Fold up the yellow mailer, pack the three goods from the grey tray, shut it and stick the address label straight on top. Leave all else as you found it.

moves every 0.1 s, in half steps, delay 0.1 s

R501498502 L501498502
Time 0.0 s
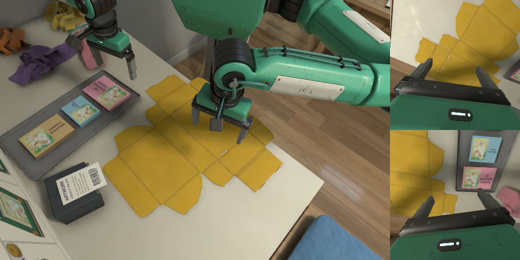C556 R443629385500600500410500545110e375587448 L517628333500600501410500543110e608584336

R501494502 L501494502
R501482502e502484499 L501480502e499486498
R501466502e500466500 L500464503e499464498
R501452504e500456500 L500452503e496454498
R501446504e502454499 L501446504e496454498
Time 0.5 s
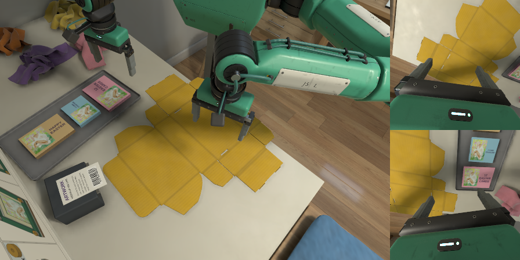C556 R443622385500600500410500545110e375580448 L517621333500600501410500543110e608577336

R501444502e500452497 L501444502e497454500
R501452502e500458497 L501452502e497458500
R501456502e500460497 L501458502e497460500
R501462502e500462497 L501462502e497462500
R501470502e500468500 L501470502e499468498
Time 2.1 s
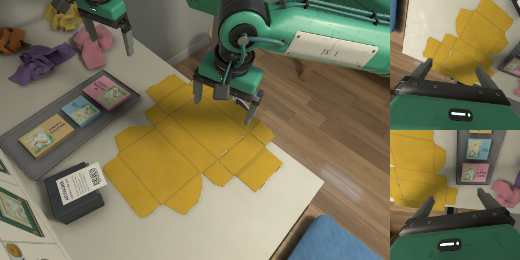C556 R447607387501600500413501549110e385565453 L518606331501600501412500547110e612562329

B491554461
B490560458
B489562457
R503498500 B489561456
B490559458
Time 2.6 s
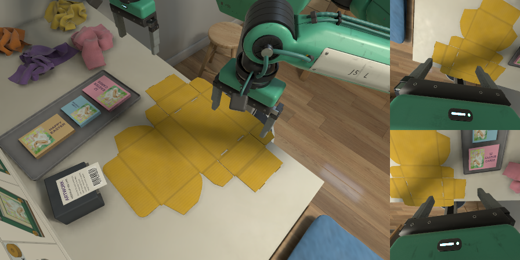C556 R463607390500600500420500560110e409566465 L526606325501600501419500559110e617562312

B490556461
B491548466
B493538472
B495527480
B497516489
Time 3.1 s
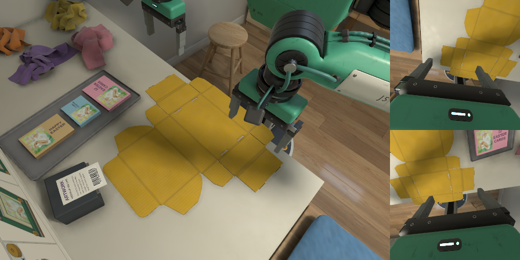C556 R480607392500600500429500571110e436566473 L534606318500600501428500570110e621562292

hold
hold
hold
hold
hold
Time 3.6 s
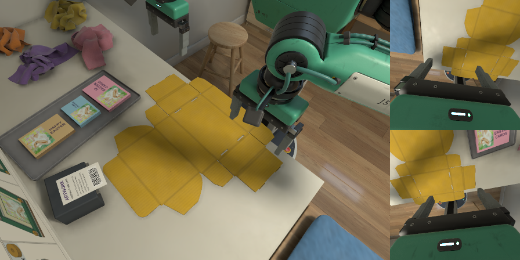C556 R482607392500600500431500572110e440566474 L534606318501600500430500571110e621562290

hold
R506500501500502497500
R512504499500506493500
R521506495498512487500e500506497
R530508491499518481500e501504494
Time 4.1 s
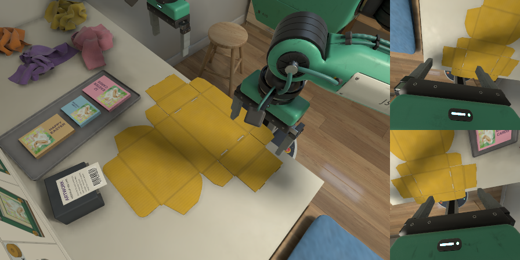C556 R484608391504600500433503574110e440566474 L534606318501600501430500571110e621562290

R538510488500524476500e500506497 Le496500501
R548510485501530467500e500508497
R555506481502536462500e499512496
R560502475506542457500e499514496
R565498471510548451500e499514496
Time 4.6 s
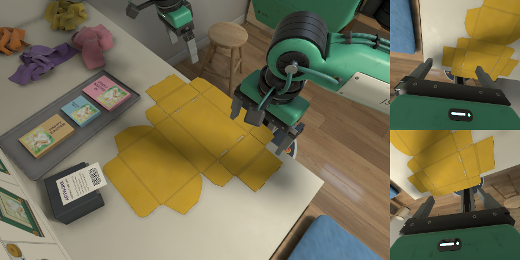C556 R496610387532595496460518590110e440568473 L534606318500600501430500571110e621561290

R565490464515556445500e501518494
R563480453521564439500e501520494
R554474445527570434500e500518497
R544470437536572430500e501524494
R529464426545578424500e500524497
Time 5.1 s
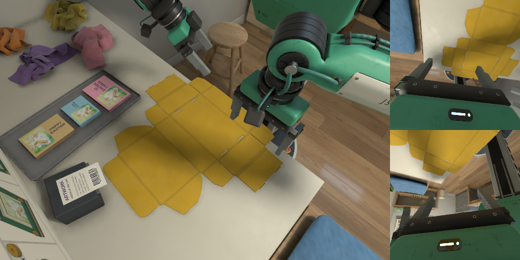C556 R511607375569571483518507598110e440572472 L534606318501600501430500571110e621562290

R508464414551582420500e500522497
R486470407554582418500e503526493
R465478402560582411500e503528493
R451494403563580409500
R440512405566578407500
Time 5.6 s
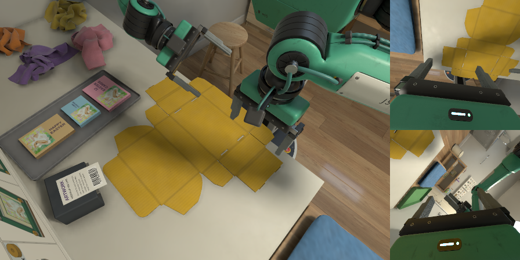C556 R510599351580527446556432548110e440577470 L534606318500600501430500571110e621562290

R434530410567578404500
R431550419568576403500
R427574434567576401500
R424594451566578402500
R424612473562578407500e509534479
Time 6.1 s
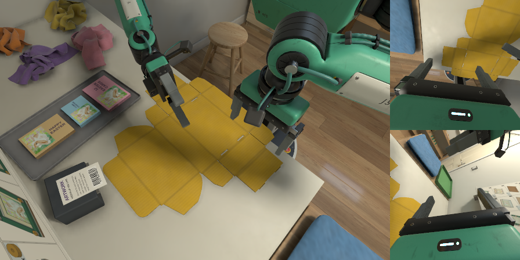C556 R491611328541516410477407473110e442585465 L534606318501600501430500571110e621562290

R424612493557580414500e509528479
R424590510550580425500e507518485
R421548524542574446500e503506493
R425508536537564462500e498494501
R432478546532552473500e496486508
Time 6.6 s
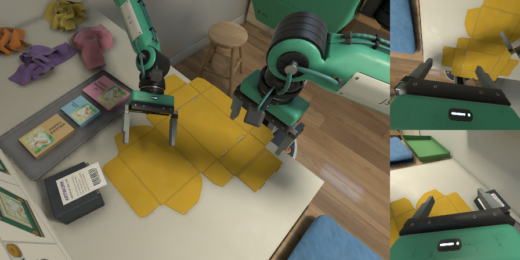C556 R467636328491550414405471492110e443590462 L534606318501600501430500571110e621562290

R442462553532542480500e494480512
R458464562533536481500e495486511
R474472567534532479500e497490510
R485486569535530473500e497490507
R494500571535530470500e498492504
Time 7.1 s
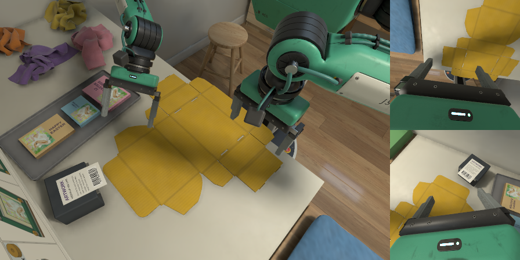C556 R455628344478577440403491524110e442587467 L534606318500600501430500571110e621562290

R502514569536534467500e500502500
R510524566536536465500e503508493
R515526563536536467500e503510490
R518524556532534473500e503510490
R519520551530530476500e503510490
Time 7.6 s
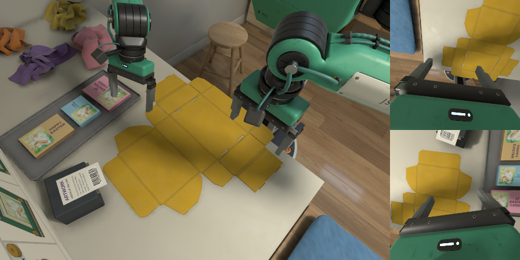C556 R457634362492596475416507554110e442588467 L534606318501600501430500571110e621562290

R517516545525524480500e503508490
R513510535520518486500e503508493
R511504526516514491500
R510502517510510493500
R504500509505504497500
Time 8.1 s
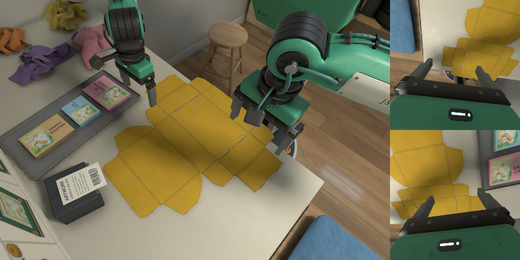C556 R461638371503600494429506570110e443590466 L534606318501600501430500571110e621562290

hold
hold
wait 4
R502496503
hold
R501498502
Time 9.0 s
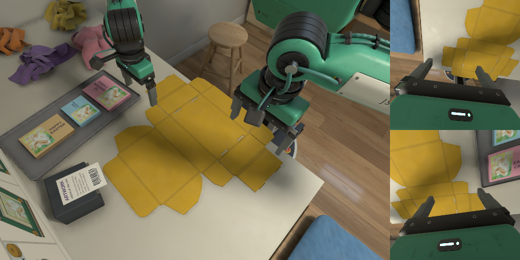C556 R461638372504600496430506571110e443590466 L534606318501600501430500571110e621562290

hold
R495504493500500500460 L486518498500500500460
R479516478500500500460 L458556488501500502460
R467528467500502500460 L433586481502500503460
R466534465 L426596479503502505500
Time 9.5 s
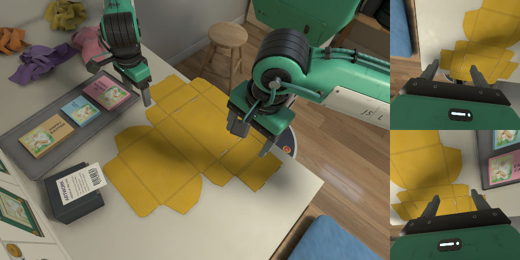C556 R457641368504600496430506572062e443591462 L525617315500600502430499571064e615567290

R470536468 L429596479503502505500
R475538471 L430596481
R478542476 L432596480501500504500e441548517
R481548479 L436600479502500506500e445548519
R484552484 L447604476e449550521
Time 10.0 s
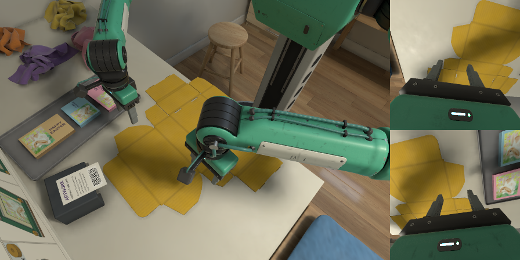C556 R450652360504600496431506572061e446594456 L508642310497600504430495572062e602578293

R485552486 L459608473
R489542491 L472590478
R497520495 L488544489
L499508498
hold
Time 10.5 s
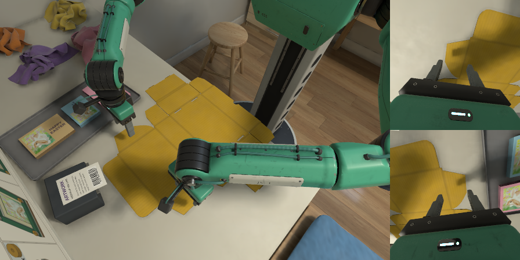C556 R447662357504600496431506572061e448599453 L499663304496600505431494572062e593590298

hold
hold
R499530506499502498500 L502528499
R498556511 L502556499
R498556511 L503554500500502500500
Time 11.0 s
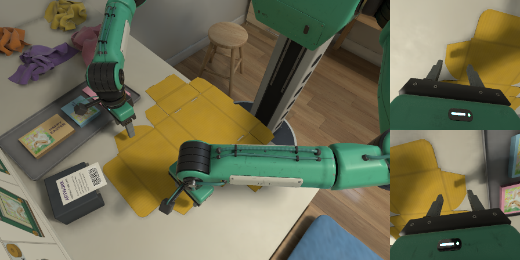C556 R446667358505600495431507572061e448601453 L500668304496600504431494572062e593591298

R499538506 L501536502
R501524504e504506492 L504522499
R502514503 L503514500
R503508500 L501510502e491502504
R501510502 L501510502
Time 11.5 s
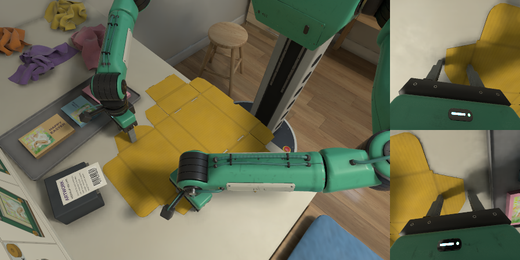C556 R446675359505600495431507572062e450605454 L500676304496600504431494572062e592596300

hold
hold
hold
R505504497 L498502504
R508502494 L495500506
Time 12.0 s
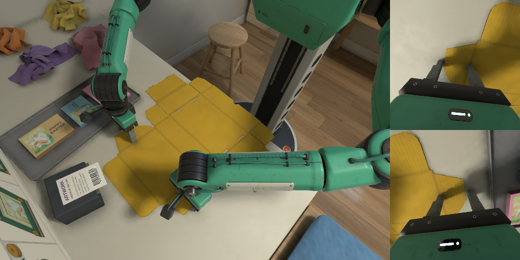C556 R446675359504600496431506572062e450605453 L500677304496600504431494572062e591596300

R511500492 L492500510
R513500491 L492500510
R511500492 L494500509
R510500493 L496500508
hold
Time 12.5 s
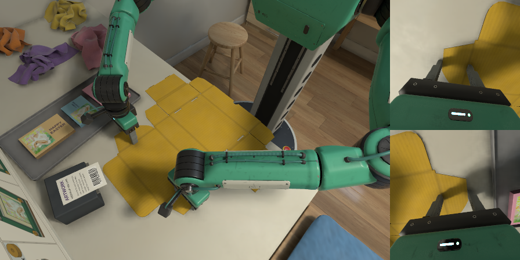C556 R447676358504600496431505573063e450605452 L499677305497600504431495572063e590596301

hold
hold
R510498493501500502500 L494496509499500498500
R510496493506500505500 L492494510494500495500
R510492493510500510500 L494492512489500491500
R511490492515498514500 L494490512485500486500
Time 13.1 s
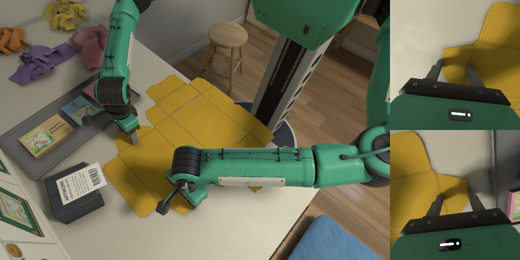C556 R447675358500600501432499573063e451604450 L499676305501600499431501572063e588595301

R511488492515498514500 L493488515485502486500
R513488491514498512500 L492486513486502488500
R515482490 L492480516
R518474487496500498500 L488474518502500503500
R520468483490500492500 L485472520509500509500
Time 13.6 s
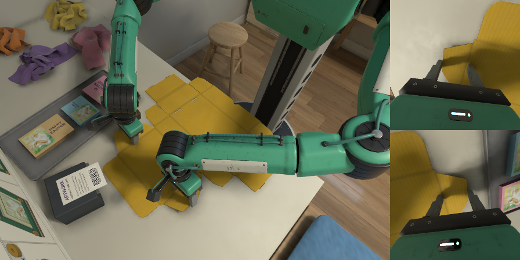C556 R448671357488599513433483572063e452601442 L498672306512598487432518571063e580591304

R520474486489498488500 L487476519512502511500
R504500502489498488500 L502500503512502511500e520504491
R488528518490500490500e494514529 L516526488510500510500
R487534516488500489500e495516531 L515534487511500512500
R495524506488500489500 L507526495511500512500
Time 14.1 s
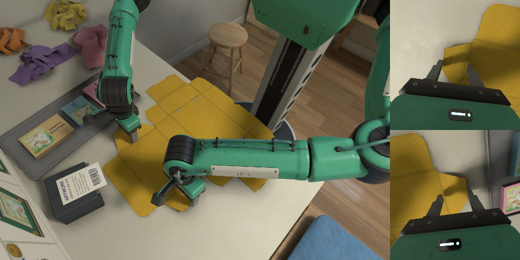C556 R447672358496600505431493572061e451601447 L499673305505600495431507572062e584592302

R508512497495500496500 L499512506505500504500
R513498491503500505500 L492498513496500498500
R515484487 L487482516495500496500
R520472483 L483472522
R525466477494498495500 L478466528506502505500
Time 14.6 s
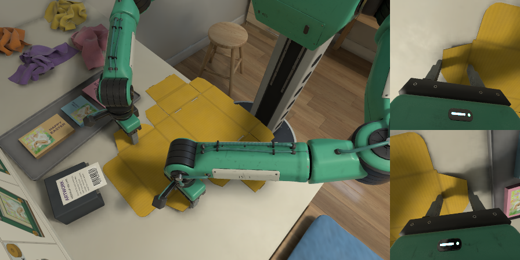C556 R448672357496600504432494573064e451603447 L498673306504600495431506572064e585593302

R531468471490498490500 L474468533512502511500
R534474469485498486500 L471474535516502516500
R536478465482500481500 L469480536518500519500
R534474469478500479500 L471476535522500521500
R534470469473500475500 L471472535526500523500e515512497
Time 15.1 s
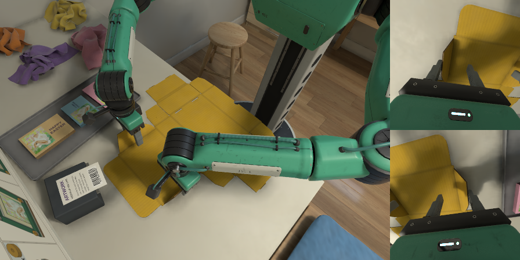C556 R454664350507600493432510572062e451602446 L491665313493600507431490572062e585593302

R534476471472500474500 L473476534526500526500
R532486470473500475500 L471486535527500528500
R531494471473500475500e507526507 L473496531528500526500
R526500474474500474500 L477500526527500525500
R512502489472500474500 L489504512526500526500
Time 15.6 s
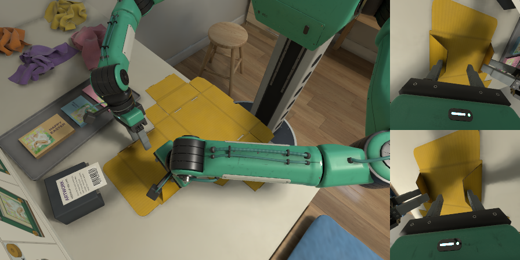C556 R463661341530590469438543566062e452608451 L483662322470590531438457565062e591599301

R499506506473500475500 L504506499526500526500
R496510508477500477500 L507510495523500523500
R502514499479500481500 L501514502521500519500
R503518498483500483500 L498518504517500517500
R503516500486500488500 L500518503515500514500
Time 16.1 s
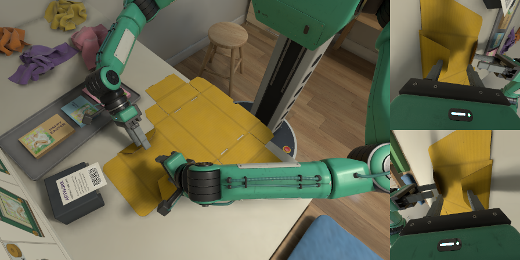C556 R463663341548572450450569553061e455618459 L482664323453573549450432553061e599611303

R503516500491500491500 L501516502509500509500
R503514500 L501514502505500504500e495510506
R503510500499500498500 L501510502
hold
hold
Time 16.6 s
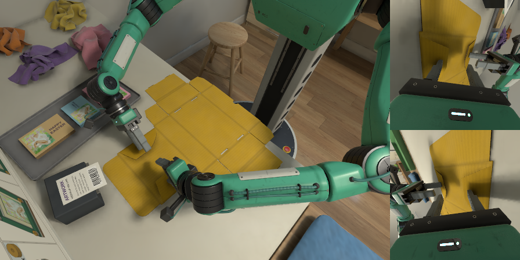C556 R464667340552566446455575548061e457623461 L482668323448566554454425548061e601616305

hold
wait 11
R489466515521500519500 L510484493488500489500
R477434533540500540500 L518470487478500479500
R482430547548500547500 L520464483474500477500
R500446559549500546500e467412474 L520470486472500478500
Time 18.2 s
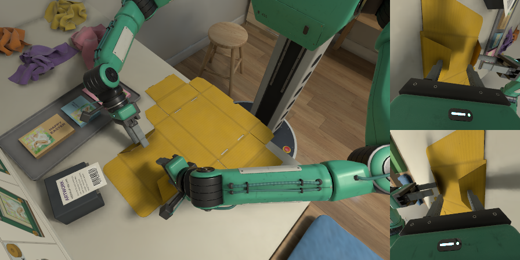C556 R461660343541580457445559558061e452614460 L483664321454575548448433554062e601610302

R532464563543500540500e479434481 L521478488472498481500
R566480566536500533500e491464484 L524490488471498484500
R591496560525500524500e500486483 L525500490470498485500
R603508549515498514500e506502484 L526508492468498486500
R609514543511498509500e509512479 L526512492466496487500
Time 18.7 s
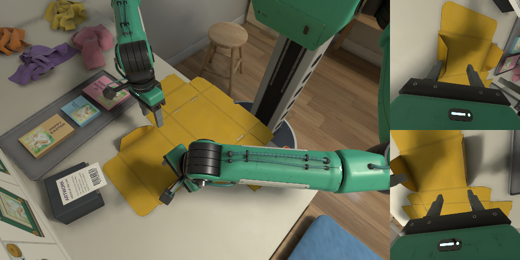C556 R476652361507599491432512572061e447599456 L490661317469593521437464569062e598596298

R606516543510500508500 L526514492468496489500
R606524546509500506500 L527518493468496489500
R598536548508500504500 L525524494469496487500
R582556550505500504500 L517538500478498483500
R563570548 L509548506487498482500e463508517
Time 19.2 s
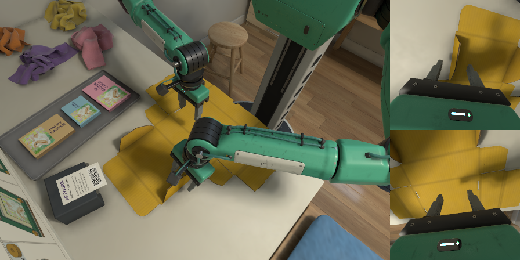C556 R501658372501600498432502573061e451605451 L496666315479598494432490573062e596593297

R535546529 L503532505
R512514511 L502508503498500497500
hold
hold
hold
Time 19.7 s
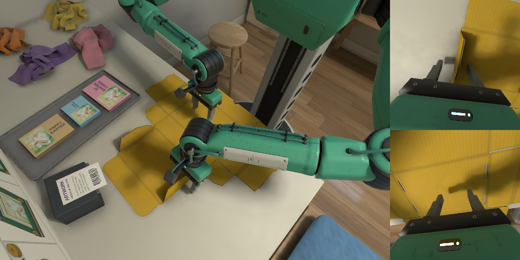C556 R510668378500600500431500573061e453612452 L497673315487598488431500573062e591594300

hold
R500498500
hold
L501496502
hold
hold
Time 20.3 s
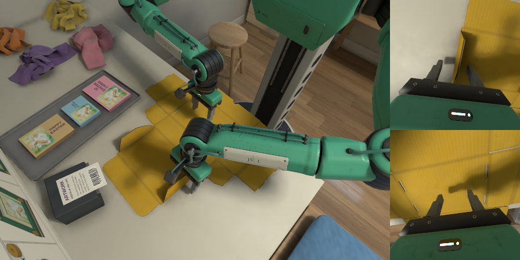C556 R509668378500600500431501573061e453612452 L497672316487598488431500573062e591594300

hold
R503520505500498500528 L500510507500498500460
R506538508501498502500e504512502 L501518512500498500460
R504536509e506510501 L501512509500500500460
R502522503 L501502504500500500471
